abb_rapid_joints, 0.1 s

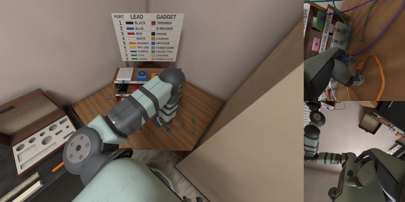R joints -15 49 120 112 18 -69 31, 151 -53 982, 33 26 91, -35 93 -14, 14, tips 15 21 91, 14 58 92, 6 36 62, -9 34 55. L joints 107 -8 6 116 35 35 33, 430 248 815, -8 23 -97, -96 -26 1, 14, tips 14 -21 91, 14 -58 92, 5 -37 62, -8 -34 55. Torso joints 782. Base. Head 39 52. Camera 111 47 1509, 48 40 -78, 64 -77 0
T_ROB_R: MoveAbsJ [-14.6,48.9,120.3,111.9,17.8,-69.3,31.1], vmax, fine, tool0;
T_ROB_R: g_MoveTo 13.6;
T_ROB_R: Set_thumb [14.9,20.9,91.0];
T_ROB_R: Set_index [14.3,57.9,91.7];
T_ROB_R: Set_middle [5.6,36.4,62.2];
T_ROB_R: Set_ring [-8.7,34.0,54.9];
T_ROB_L: MoveAbsJ [107.5,-7.9,6.4,116.5,35.2,34.7,32.9], vmax, fine, tool0;
T_ROB_L: g_MoveTo 13.7;
T_ROB_L: Set_thumb [13.6,-21.0,90.6];
T_ROB_L: Set_index [14.1,-57.7,91.8];
T_ROB_L: Set_middle [5.2,-36.8,61.9];
T_ROB_L: Set_ring [-8.4,-33.8,55.4];
Set_torso [782.4];
Set_base [0.0,0.0,0.0];
Set_head [39.4,51.6];

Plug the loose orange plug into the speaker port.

T_ROB_R: MoveAbsJ [-14.6,48.9,120.2,111.9,17.8,-69.3,30.9], vmax, fine, tool0;
T_ROB_R: g_MoveTo 14.0;
T_ROB_R: Set_thumb [15.4,20.2,91.0];
T_ROB_R: Set_index [14.1,57.3,91.7];
T_ROB_R: Set_middle [5.6,36.9,61.8];
T_ROB_R: Set_ring [-8.7,34.0,54.4];
T_ROB_L: MoveAbsJ [104.6,-8.1,6.0,114.3,35.5,35.4,33.3], vmax, fine, tool0;
T_ROB_L: g_MoveTo 14.1;
T_ROB_L: Set_thumb [14.1,-20.2,91.3];
T_ROB_L: Set_index [13.6,-58.1,91.5];
T_ROB_L: Set_middle [5.2,-36.9,62.1];
T_ROB_L: Set_ring [-8.4,-33.7,55.0];
Set_base [-0.2,0.2,0.0];
